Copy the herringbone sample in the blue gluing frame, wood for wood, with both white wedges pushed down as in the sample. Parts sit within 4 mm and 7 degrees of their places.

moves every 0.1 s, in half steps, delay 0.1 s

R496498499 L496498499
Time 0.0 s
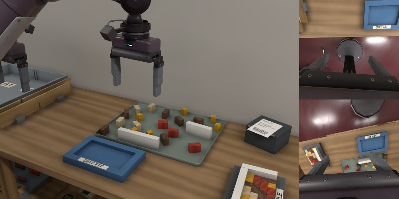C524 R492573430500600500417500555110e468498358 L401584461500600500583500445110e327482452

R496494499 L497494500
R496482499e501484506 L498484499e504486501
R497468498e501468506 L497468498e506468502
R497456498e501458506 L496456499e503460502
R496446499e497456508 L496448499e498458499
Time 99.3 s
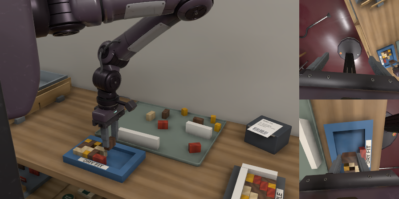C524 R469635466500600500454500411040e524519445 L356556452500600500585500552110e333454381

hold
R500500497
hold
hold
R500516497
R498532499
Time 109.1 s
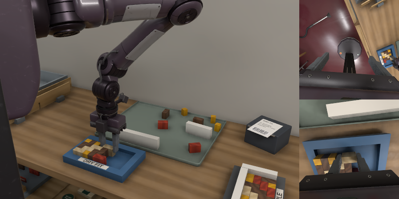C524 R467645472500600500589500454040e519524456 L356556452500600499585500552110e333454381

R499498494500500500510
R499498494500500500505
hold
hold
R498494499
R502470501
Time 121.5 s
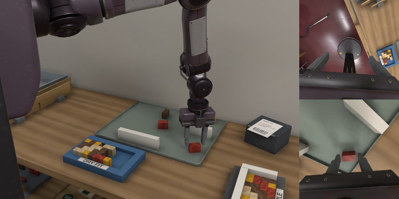C524 R539646481500600499599500516048e524511442 L356556452500600500585500552110e333454381

hold
R498498496
hold
hold
hold
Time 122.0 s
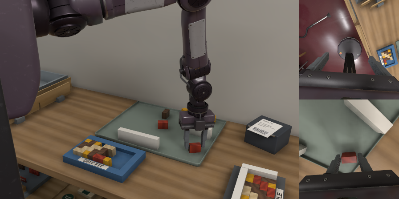C524 R539647481500600500599500515048e524513444 L356556452500600500585500552110e333454381

R500498500500500500489
hold
hold
hold
hold
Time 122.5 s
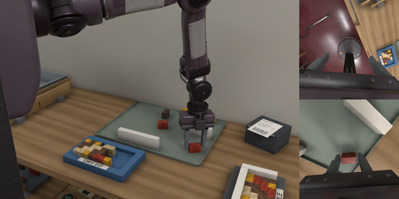C524 R539647481500600499599500516046e524513444 L356556452500600499585500552110e333454381

hold
R500482497
R500456497501500498495
R486436492501504498500e505468454
R462426483500510500500
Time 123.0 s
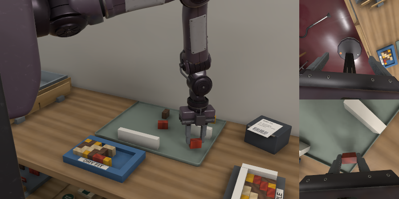C524 R539641481501600500599499515040e524510441 L356556452500600499585500552110e333454381

R430440476500522503500
R397472466499534502500
R378494462500538500500e503502470
R375500462500540500500
R374500461499542502500
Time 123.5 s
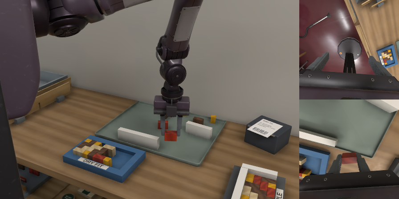C524 R514631473500600500599500488040e525503427 L356556452500600499585500552110e333454381

R375500459499540502500e505518506
R375502459500536500500e504528524
R381508461500528500500e503536545
R399514467500518500500
R421518475
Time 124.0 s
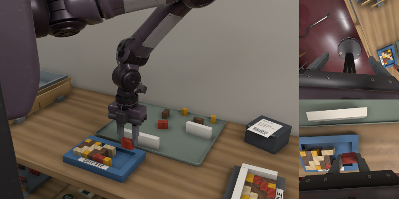C524 R480633463500600500590500456040e526510432 L356556452500600500585500552110e333454381

R449514481499502502500
R479506489
hold
hold
hold
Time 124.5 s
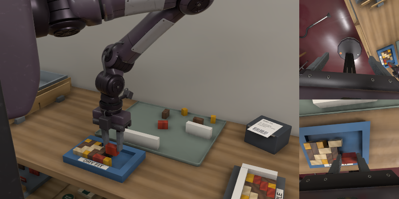C524 R472636460500600499589500455040e524515442 L356556452500600499585500552110e333454381

hold
R500514500
R500530500
R500538497
R498536496
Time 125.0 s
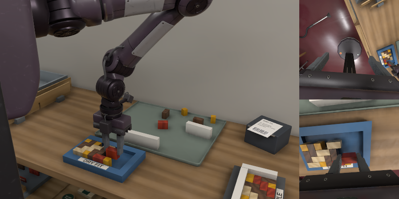C524 R472640460500600499589500455040e524516445 L356556452500600500585500552110e333454381

R496524492
R496514489
hold
hold
R496500495500500500500
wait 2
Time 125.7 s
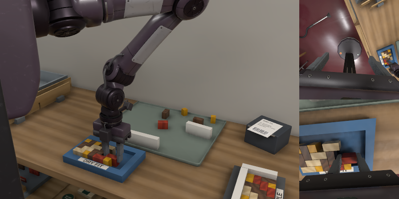C524 R471645459500600500589500454040e522519451 L356556452500600500585500552110e333454381

R500498497500500500500
hold
hold
hold
R500498497500500500510
R500498497500500500505
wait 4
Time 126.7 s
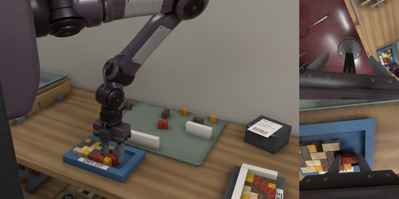C524 R471645459500600500589500454045e522519451 L356556452500600500585500552110e333454381

R498498499
R498478499
R500454500500502500500
R516450525500518500500
R536460561500538500500
R550476586500552500500
